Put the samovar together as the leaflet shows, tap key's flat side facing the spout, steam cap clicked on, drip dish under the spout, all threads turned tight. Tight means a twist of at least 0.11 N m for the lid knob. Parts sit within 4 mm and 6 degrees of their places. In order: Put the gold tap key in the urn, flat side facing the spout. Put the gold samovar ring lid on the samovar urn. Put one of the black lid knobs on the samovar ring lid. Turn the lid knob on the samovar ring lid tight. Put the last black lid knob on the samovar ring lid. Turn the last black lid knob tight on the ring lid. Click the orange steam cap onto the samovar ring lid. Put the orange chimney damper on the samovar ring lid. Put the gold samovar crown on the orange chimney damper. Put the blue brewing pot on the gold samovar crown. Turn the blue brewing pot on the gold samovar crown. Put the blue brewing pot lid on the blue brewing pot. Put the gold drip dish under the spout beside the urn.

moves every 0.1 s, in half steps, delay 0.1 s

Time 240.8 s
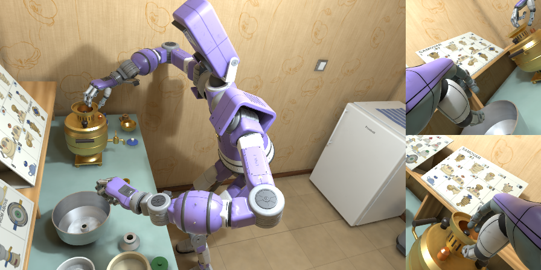C535 R411661507470588462439452438032t515523625i524569626m507571625r490540566e478627605 L455683403442577527569564468034t515477624i524429625m506429625r490460566e570643375

R466456527502490499500t501513497i499494498m500494498r500500497
R445474544500482500500t501516496i499492498m499492498
R441500557498484501500t500495501i500503501m500501501r500500501
R451528570
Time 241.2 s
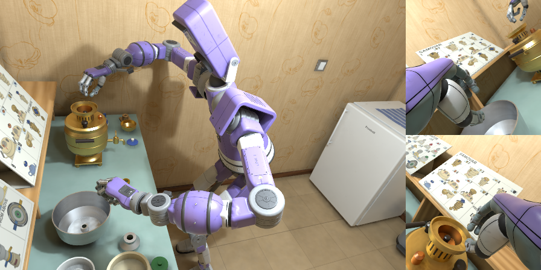C535 R401654515474588460445452432013t516536621i523563624m506564624r490540564e478625605 L455683403442577527569564468034t515477624i524429625m506429625r490460566e570643375

R466556579500500503500
R476572578501508504500
R480582575502512503500
R481586569501512502500
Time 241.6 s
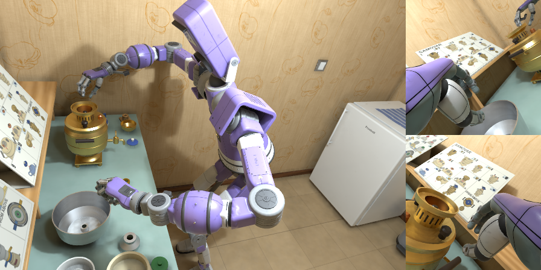C535 R395667531471587461443451434029t515525624i523569625m507569625r490540566e482628607 L455683403442577527569564468034t515477624i524429625m506429625r490460566e570643375

R477590567501512502500
R471592564501512502500
R472586555501512502500
R481570543501510502500
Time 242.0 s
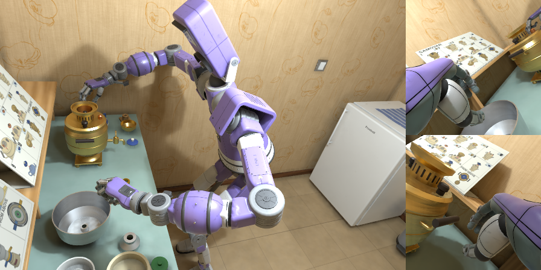C535 R390683542467587464439451438029t515525624i523569625m507569625r490540566e483631607 L455683403442577527569564468034t515477624i524429625m506429625r490460566e570643375

R488558533500510503500
R490550529500508503500
R495554529500510503500
R501556530500512503500
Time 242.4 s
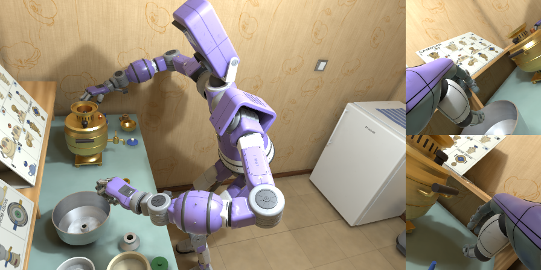C535 R387696550463586466435450443029t515525624i523569625m507569625r490540566e483640606 L455683403442577527569564468034t515477624i524429625m506429625r490460566e570643375

R505560532498514504500
R504550530498512504500
R506542526500510503500
R502526516
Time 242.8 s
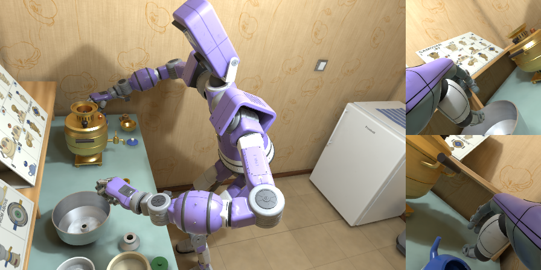C535 R388707557458585468432448449029t515525624i523569625m507569625r490540566e488650606 L455683403442577527569564468034t515477624i524429625m506429625r490460566e570643375

hold
hold
R502520499498502501500e508528491
R500540500e511550481
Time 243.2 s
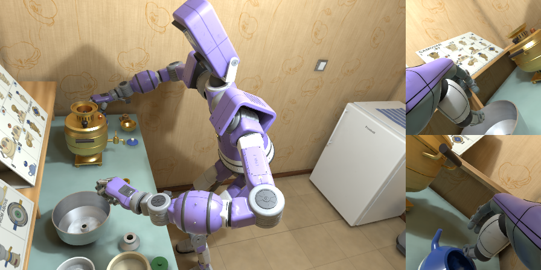C535 R388709557457585469432447450029t515525624i523569625m507569625r490540566e489653605 L455682403442577527569564468034t515477624i524429625m506429625r490460566e570643375

R500552500e510556477
R497542500e504546479
R499526498
hold
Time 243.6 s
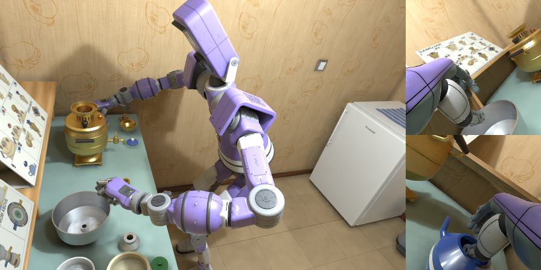C535 R388718557457585468431447450029t515525624i523569625m507569625r490540566e490662601 L455683403442577527569564468034t515477624i524429625m506429625r490460566e570643375

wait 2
Rt500502500i500497500m500497500
Rt500505500i500495500m500495500
Ri500495500m500495500
Ri500494500m500495500
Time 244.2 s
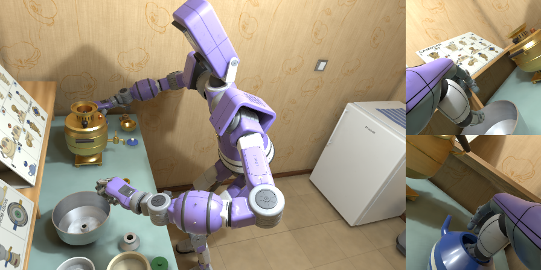C535 R388718557457585469431447450023t515528624i523565626m507565625r490540566e490662601 L455683403442577527569564468034t515477624i524429625m506429625r490460566e570643375

Rt500503500i500495500m500495500
Rt500503500i500494500m500495500
Rt500503500i500494500m500495500
Rt499503500i500494500m500495500
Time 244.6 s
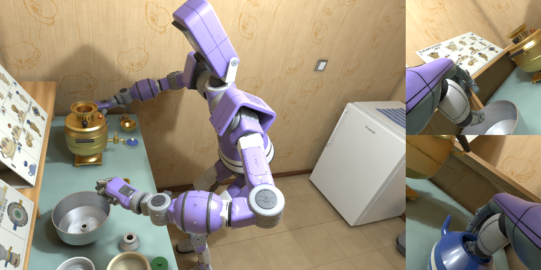C535 R388718557457585469431447450013t516531624i524559626m507559625r490540566e490662601 L455683403442577527569564468034t515477624i524429625m506429625r490460566e570643375

Rt499504500i500494500m500495500
Ri500499499m500499499
Rt500504500i500500499m500500499
Rt500504500
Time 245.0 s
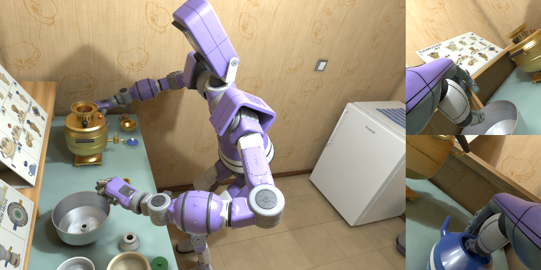C535 R388718557457585469431447450005t515535624i524555626m507556625r490540566e490662601 L455683403442577527569564468034t515477624i524429625m506429625r490460566e570643375

Rt500504500
Rt500504500
Rt501504499i499497499m499498499
Rt502513495i498492497m499493497r500500498
Rt503521490i497488495m499489494r500500497
Rt503523489i497487495m499489494
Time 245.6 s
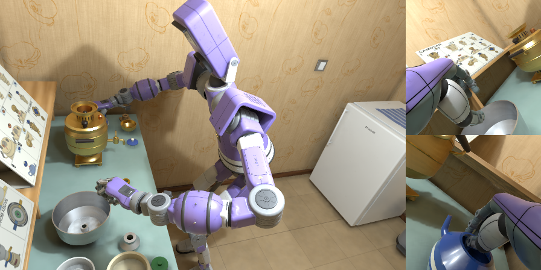C535 R388718557457585469431447450000t515540624i523555625m506556624r490540564e490663601 L455683403442577527569564468034t515477624i524429625m506429625r490460566e570643375

Rm499489495r500500497
Rr500500497
hold
Rt503523490r500500497
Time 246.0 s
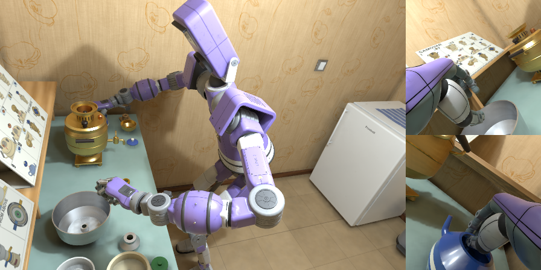C535 R388718557457585468431447451000t515539624i522554625m505555624r490540561e490663601 L455683403442577527569564468034t515477624i524429625m506429625r490460566e570643375

hold
R500496500r500501497
R500476500
R498450501e501468517
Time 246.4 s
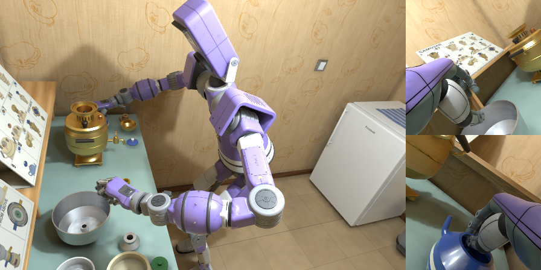C535 R388717557457585469431447451000t514539624i522554625m505554624r490541557e490662602 L455683403442577527569564468034t515477624i524429625m506429625r490460566e570643375

R495428497i499489495m500491495r500501499e497454522
R490418490502498499500e491448520
R480412478502496499500
R467404468t502524489i497491496r499501499
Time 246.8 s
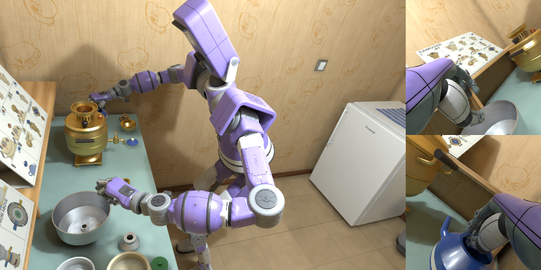C535 R386701555458585469432447449000t514539624i524553625m505555624r490542556e488652605 L455683403442577527569564468034t515477624i524429625m506429625r490460566e570643375

R463398463498500501500
R469404464498504501500
R477416467500508500500
R483426472500510500500
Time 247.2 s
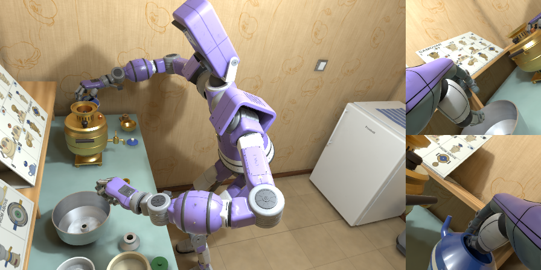C535 R379682547457585470431447451000t514539624i522554625m505555624r489543556e481639605 L455683403442577527569564468034t515477624i524429625m506429625r490460566e570643375

R489432473498510501500
R493434472498512501500
R495434471498516501500e499504498
R496432473498518501500
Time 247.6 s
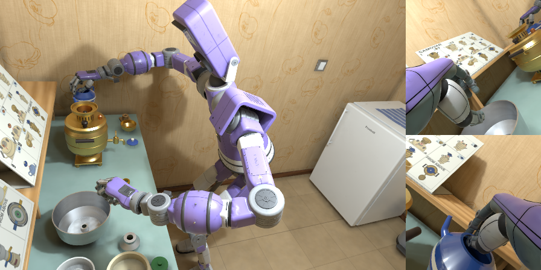C535 R377668542453584473428446457000t514540624i522554625m505555624r489543556e479635605 L455683403442577527569564468034t515477624i524429625m506429625r490460566e570643375

R499430467500522500500
R502410455500528503500
R509408441500534503500
R518414432500538503500
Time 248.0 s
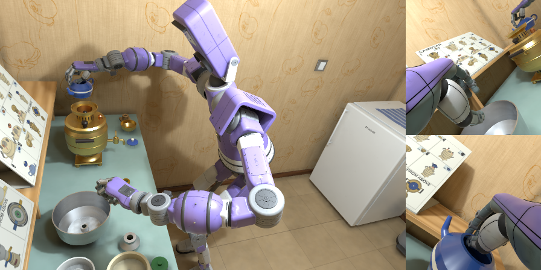C535 R377652533448584482421445472000t514540624i522554625m505555624r489543556e475638601 L455683403442577527569564468034t515477624i524429625m506429625r490460566e570643375

R524432427500538503500
R528452429500538503500
R530472435500538500500e437522417
R532484441500538500500e441516414
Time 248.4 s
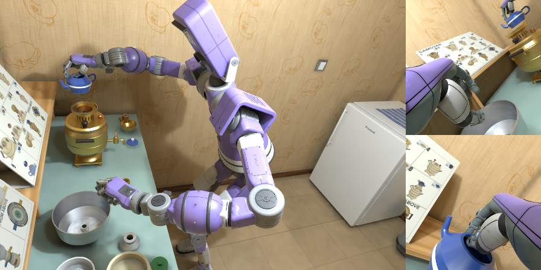C535 R382641520444583496418443495000t514540624i522554625m505555624r489543556e462643587 L455683403442577527569564468034t515477624i524429625m506429625r490460566e570643375

R533490448501538502500e449512413
R534496453503538500500e453508409
R535496454502538499500e458504406
R535498454502538499500e462500405
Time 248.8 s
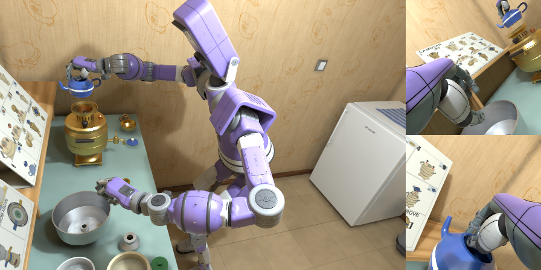C535 R389639511443582511420442517000t514540624i522554625m505555624r489543556e453645569 L455683403442577527569564468034t515477624i524429625m506429625r490460566e570643375

R531486439501526504500e477538378
R522488447501518504500e514616341
R518516483502522496500e546640343
R515534506504526489500e542588395
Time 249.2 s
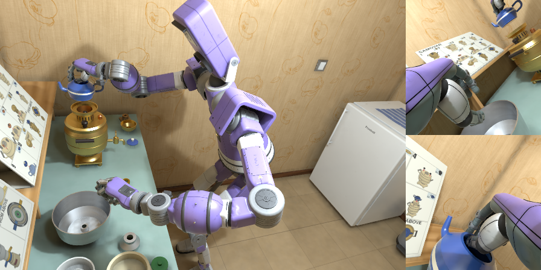C535 R394637502444581519425441530000t514540623i522554625m505555624r489543556e451655549 L455683403442577527569564468034t515477624i524429625m506429625r490460566e570643375

R514528499503520495500t502523490i499489496e525540442
R508526491e522528470
R503530495e523530484
R499518498
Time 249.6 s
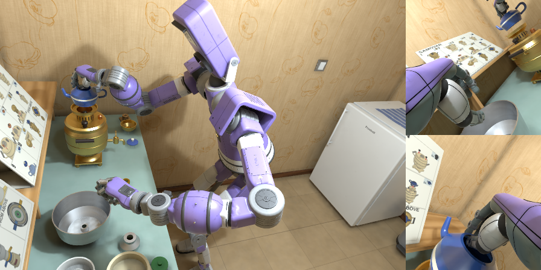C535 R397644503449582526427443538000t514539624i524553625m505555624r489543556e459670533 L455682403442577527569564468034t515477624i524429625m506429625r490460566e570643375

R500506500502500499500
hold
hold
R499500498497504500500
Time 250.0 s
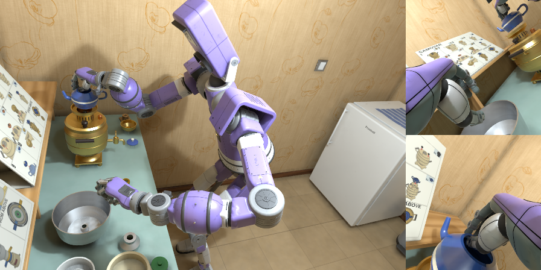C535 R396645503449582526427443537000t514539624i524553625m505555624r489543556e459670533 L455683403442577527569564468034t515477624i524429625m506429625r490460566e570643375

R498504497493510501500
R498508497492512499500
R498510497494508499500
R499510498497504500500
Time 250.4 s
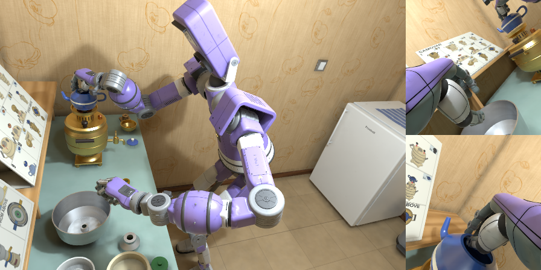C535 R396646503451583526429444544000t514539624i524553625m505555624r489543556e460670531 L455683403442577527569564468034t515477624i524429625m506429625r490460566e570643375

R500510500
R501510502
R501510502
R500510500
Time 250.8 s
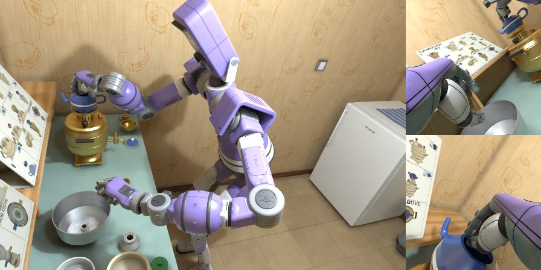C535 R396649503451583526430445545000t514539624i524553625m505555624r489543556e461672531 L455683403442577527569564468034t515477624i524429625m506429625r490460566e570643375

R500510500
R500508500
hold
hold
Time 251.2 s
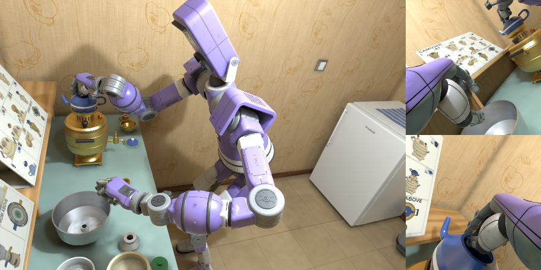C535 R396651503451583526430444545001t514538624i524554625m505556625r489543556e462673531 L455683403442577527569564468034t515477624i524429625m506429625r490460566e570643375

R500502500t501514495i498495498m500495498
Rt500501500i500499500m500499500
Rt500499500i500501500m500501500
Rt500498500i500501500m500502500
Ri500502500m500502500
Rt500498500i500503500m500503500
Rt500492500i501511500m500508500r500499503
Rt501490500i500512500m500510500r501498506
Ri500509500m501507500r501498508
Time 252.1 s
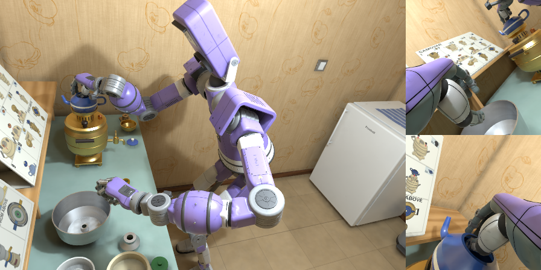C535 R396651503451583526430445545014t514533624i525561625m506562625r489542557e462673531 L455683403442577527569564468034t515477624i524429625m506429625r490460566e570643375

hold
Rr500499504
hold
Ri499500500r500500502
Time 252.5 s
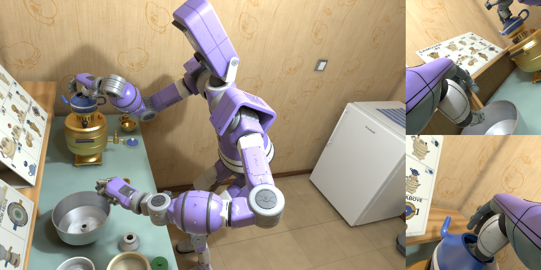C535 R396651503451583526430445545025t515527624i524567625m506567625r490540566e462673531 L455683403442577527569564468034t515477624i524429625m506429625r490460566e570643375

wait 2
R502476499t500498500i500501500m500502500
R503452498500498500500
R505446496501492502500
R503458498501482502500t501500500i500501500
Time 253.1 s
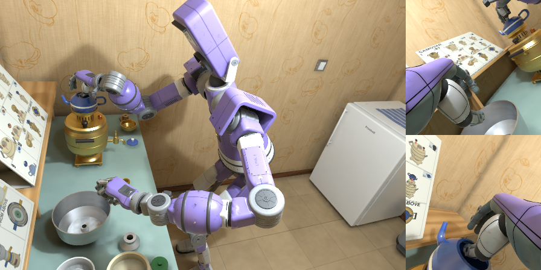C535 R396645502451583525430445545029t514525624i524568625m506569625r490540566e459669529 L455683403442577527569564468034t515477624i524429625m506429625r490460566e570643375

R502474496500472500500
R502488496499464498500
R501496494502460499500e504512537
R501496494502460499500
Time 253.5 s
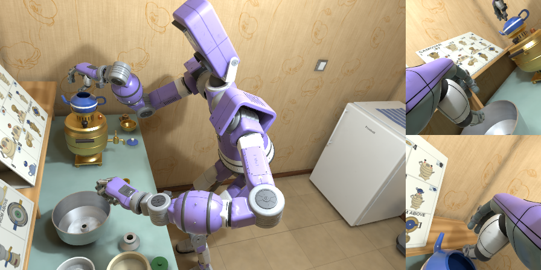C535 R397640501447583515422445529029t515525624i524569625m506569625r490540566e459670534 L455683403442577527569564468034t515477624i524429625m506429625r490460566e570643375

R501498494500460500500
R501498492500460500500
R500498490500460500500
R498498491502460499500
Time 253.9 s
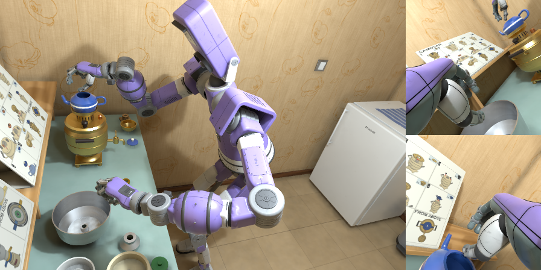C535 R397639499445583500417445504029t515525624i523569625m506569625r490540566e461673541 L455683403442577527569564468034t515477624i524429625m506429625r490460566e570643375

R499500493502460499500
R499500493500460500500
R499500493500460500500
R501500492500460500500
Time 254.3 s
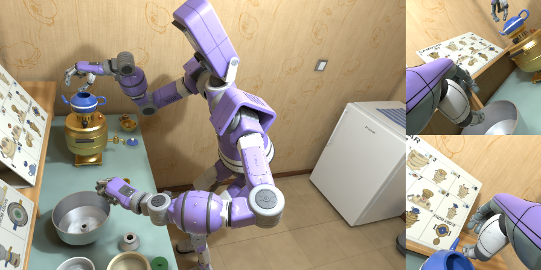C535 R397639496447584485419445480029t515525624i523569625m506569625r490540566e462674547 L455683403442577527569564468034t515477624i524429625m506429625r490460566e570643375

R502500493500460500500
R502502493502460499500
R503502495502460499500
R505502493500462500500
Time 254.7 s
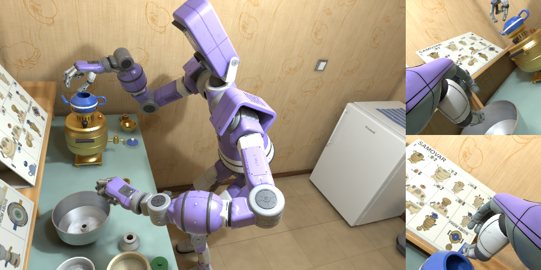C535 R397639494454584472427446457029t515525624i523569625m506569625r490540566e462673553 L455683403442577527569564468034t515477624i524429625m506429625r490460566e570643375

R506502495500460500500
R506502495502460499500
R505502496500460500500
R506502495500460500500
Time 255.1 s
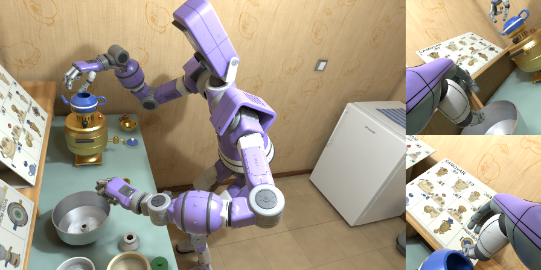C535 R399640493464585461442447438029t515525624i523569625m506569625r490540566e462671557 L455683403442577527569564468034t515477624i524429625m506429625r490460566e570643375

R508502497500460500500
R508502497502460499500
R506504498502460499500
R506506498500460500500
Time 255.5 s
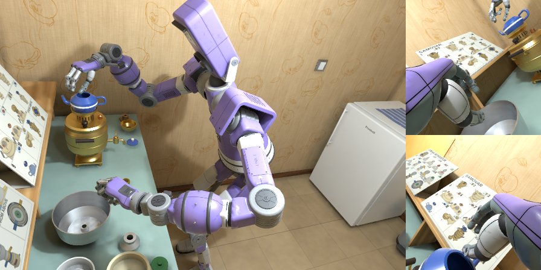C535 R401640492475585453459447426029t515525624i523569625m506569625r490540566e460669558 L455683403442577527569564468034t515477624i524429625m506429625r490460566e570643375

R504504499501464502500
R503504498501472502500
R503502498500484500500
R502500499
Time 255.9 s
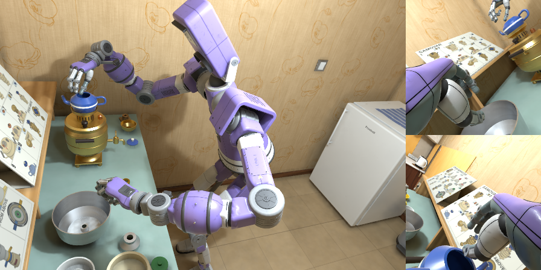C535 R402641491487585448481447418029t515525624i523569625m506569625r490540566e457665557 L455683403442577527569564468034t515477624i524429625m506429625r490460566e570643375

hold
hold
R500522500502500499500
R500542500
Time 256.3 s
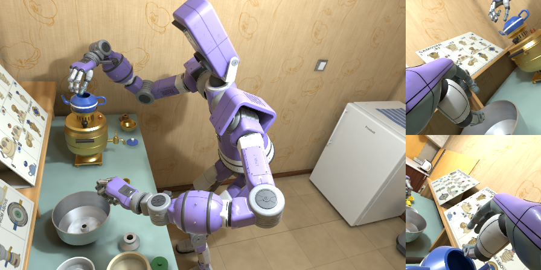C535 R402641491488585448482447417029t515525624i523569625m506569625r490540566e458665557 L455683403442577527569564468034t515477624i524429625m506429625r490460566e570643375

R499548498
R499540496
R499524496
hold
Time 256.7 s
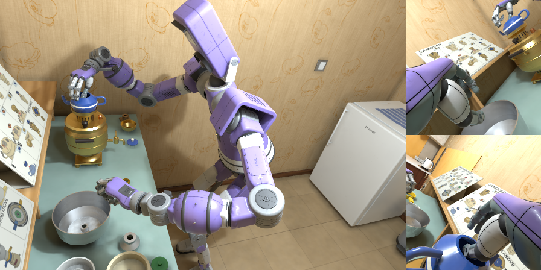C535 R402650491489585448482447417029t515525624i523569625m506569625r490540566e461670557 L455683403442577527569564468034t515477624i524429625m506429625r490460566e570643375

R500502500
hold
Rt500502500i500498500m500498500
Rt500504500i500495500m500496500
hold
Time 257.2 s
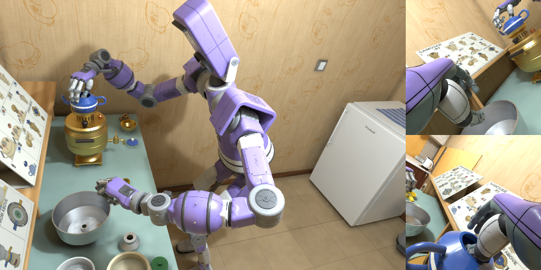C535 R402651491489585448482447417026t515526624i524567625m506567625r490540566e461670558 L455683403442577527569564468034t515477624i524429625m506429625r490460566e570643375

Rt500504500i500495500m500496500
Rt500503500i500495500m500496500
Rt500503500i500495500
Rt500503500i500495500m500496500
